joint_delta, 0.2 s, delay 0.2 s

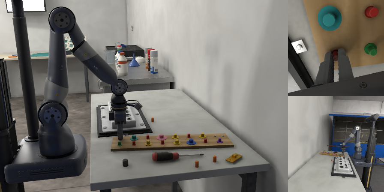R joints -2 16 123 0 42 3, 326 9 29, -1 0 -100, -2 -100 0, 10. Torso joints 461. Base. Camera 237 -1196 531, 16 95 -26, 99 -17 -3

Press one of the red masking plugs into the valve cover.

R457438475501587542490 B500500500
